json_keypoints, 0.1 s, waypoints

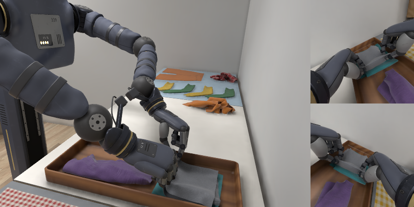R 673 -195 52, 10 35 -93, 96 20 18, 0, tips 17 41 123, 17 56 125, 7 45 62, -10 42 56, -22 42 51. L 660 -101 50, 19 -33 -93, -98 -5 -18, 0, tips 15 -40 123, 16 -56 124, 7 -45 63, -10 -43 56, -22 -42 51. Base. Camera 833 -617 401, -39 86 -34, 90 43 4
{"right": {"points": [661.8, -237.9, 163.2, 663.9, -197.4, 49.8, 683.1, -193.3, 53.4], "thumb": [17.1, 40.6, 122.8], "index": [17.1, 56.3, 124.5], "middle": [6.6, 45.1, 62.4], "ring": [-9.8, 42.5, 55.9], "little": [-22.0, 41.6, 50.6]}, "left": {"points": [637.8, -61.1, 161.3, 650.3, -101.4, 48.5, 670.0, -100.3, 52.1], "thumb": [15.3, -40.3, 123.0], "index": [16.2, -55.8, 124.3], "middle": [6.7, -44.8, 62.9], "ring": [-10.1, -42.7, 55.9], "little": [-21.9, -41.8, 51.0]}, "base": [0.0, 0.0, 0.000]}

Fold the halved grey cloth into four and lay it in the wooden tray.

{"right": {"points": [657.1, -238.3, 155.9, 657.5, -198.4, 42.3, 676.8, -194.3, 45.5], "thumb": [17.0, 53.0, 117.9], "index": [18.9, 43.0, 119.3], "middle": [6.6, 44.4, 63.1], "ring": [-10.0, 42.0, 56.3], "little": [-21.6, 41.6, 50.5]}, "left": {"points": [633.0, -62.9, 154.4, 643.9, -103.1, 41.5, 663.6, -102.1, 44.8], "thumb": [16.8, -53.2, 118.0], "index": [18.2, -42.8, 119.1], "middle": [6.7, -44.9, 63.0], "ring": [-10.3, -42.9, 55.5], "little": [-21.2, -40.9, 51.6]}, "base": [-0.2, 0.0, 0.000]}
